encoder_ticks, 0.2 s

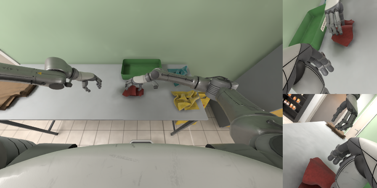R joints 52 35 -68 97 99 -34 -46, 559 66 846, -1 38 -92, -5 92 38, 84, tips 10 1 134, 25 101 136, 7 101 136, -12 102 131. L joints 91 86 -126 129 60 -20 24, 501 323 933, -9 10 -99, -63 76 14, 50, tips 13 -18 134, 25 -84 135, 7 -84 135, -12 -84 132. Torso joints 769. Base. Head 0 57. Camera 125 1 1454, 54 0 -84, 0 -100 0
2636,2442,1279,3148,3171,1659,1521,84,10,1,134,25,101,136,7,101,136,-12,102,131,3084,3024,615,3519,2734,1824,2319,50,13,-18,134,25,-84,135,7,-84,135,-12,-84,132,769,0,0,2048,2048,2699

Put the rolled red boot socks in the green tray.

2639,2442,1273,3157,3156,1671,1544,101,9,-8,133,25,109,136,6,111,136,-12,110,131,3084,3024,615,3519,2734,1824,2318,49,13,-18,133,24,-84,135,7,-84,136,-12,-85,132,769,0,0,2048,2050,2699
